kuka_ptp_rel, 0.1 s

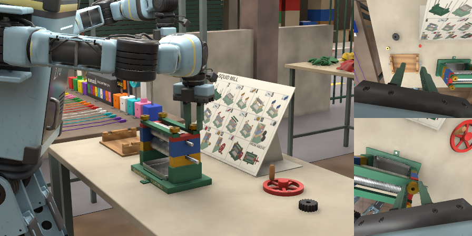R joints 95 20 -90 88 -96 88 10, 480 -66 181, 0 -1 -100, 85 -52 0, 27. L joints 121 69 -98 113 100 -96 -121, 400 361 319, 0 0 -100, 26 -96 0, 38. Torso joints 501. Base. Camera 421 -1522 544, 1 97 -23, 100 -1 -2

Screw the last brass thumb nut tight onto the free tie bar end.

R: PTP_REL {A1 0.16, A2 0.07, A3 -0.21, A4 0.07, A5 0.15, A6 -0.27, A7 11.58}
R: GRIP(0.0)
